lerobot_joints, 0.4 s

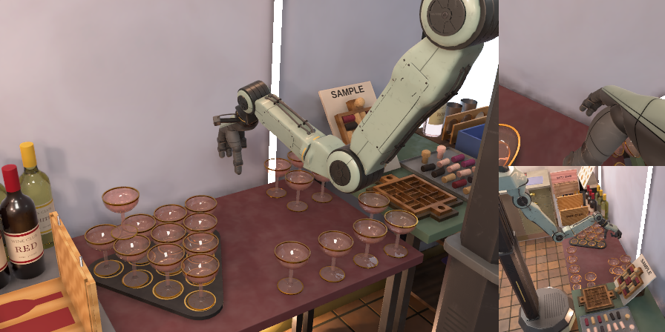R joints -10 22 86 -12 -73 21, 718 94 935, -1 1 -100, 98 -18 -1, 95, tips 19 -1 149, 31 113 150, 8 113 150, -13 48 79. Torso joints 748. Base. Camera -546 779 1638, 77 -45 -45, -50 -87 2
{"j1.pos": -10.4, "j2.pos": 21.9, "j3.pos": 85.5, "j4.pos": -12.5, "j5.pos": -73.0, "j6.pos": 20.7, "grip.pos": 82, "thumb_x.pos": 19.2, "thumb_y.pos": -0.9, "thumb_z.pos": 148.7, "index_x.pos": 31.0, "index_y.pos": 112.7, "index_z.pos": 150.1, "middle_x.pos": 8.3, "middle_y.pos": 113.0, "middle_z.pos": 149.7, "ring_x.pos": -13.3, "ring_y.pos": 48.2, "ring_z.pos": 79.2, "t1.pos": 748.0, "forward.pos": 0.0, "left.pos": 0.0, "turn_left.pos": 0.0}

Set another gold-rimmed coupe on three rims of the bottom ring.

{"j1.pos": -1.8, "j2.pos": 24.5, "j3.pos": 78.1, "j4.pos": -12.1, "j5.pos": -67.9, "j6.pos": 20.1, "grip.pos": 82, "thumb_x.pos": 19.3, "thumb_y.pos": -0.8, "thumb_z.pos": 148.8, "index_x.pos": 31.0, "index_y.pos": 112.9, "index_z.pos": 150.0, "middle_x.pos": 8.2, "middle_y.pos": 113.2, "middle_z.pos": 149.7, "ring_x.pos": -13.3, "ring_y.pos": 48.5, "ring_z.pos": 78.6, "t1.pos": 748.0, "forward.pos": 0.0, "left.pos": 0.0, "turn_left.pos": 0.0}
